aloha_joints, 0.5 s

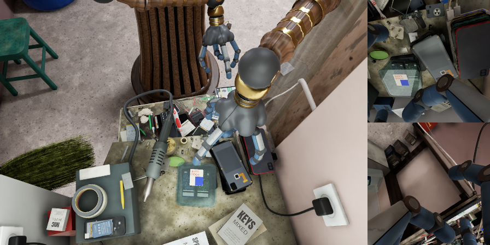R joints 8 22 -112 85 -15 -81 99, 339 191 780, 57 8 -82, 81 13 58, 50, tips 0 35 122, 55 0 179, 1 104 181, -55 0 179. L joints 37 52 -82 86 48 -85 -11, 749 129 1010, 14 -8 -99, -54 83 -14, 80, tips 0 -34 118, 93 0 179, 0 -133 164, -93 0 179. Torso joints 587. Camera 1002 -25 1721, -40 3 -92, 10 99 -1
[0.637, 0.905, -1.434, 1.493, 0.845, -1.475, -0.199, 0.41, 0.000, -0.034, 0.118, 0.093, 0.000, 0.179, 0.000, -0.133, 0.164, -0.093, 0.000, 0.179, 0.131, 0.382, -1.956, 1.475, -0.263, -1.410, 1.733, 0.26, 0.000, 0.035, 0.122, 0.055, 0.000, 0.179, 0.001, 0.104, 0.181, -0.055, 0.000, 0.179, 0.587]

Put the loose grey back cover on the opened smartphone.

[0.467, 0.970, -1.366, 1.074, 1.040, -1.335, -0.711, 0.43, 0.000, -0.034, 0.120, 0.093, 0.000, 0.179, 0.000, -0.139, 0.161, -0.092, 0.000, 0.179, 0.131, 0.381, -1.956, 1.476, -0.265, -1.411, 1.734, 0.26, 0.000, 0.035, 0.122, 0.055, 0.000, 0.179, 0.001, 0.105, 0.181, -0.054, 0.000, 0.179, 0.587]
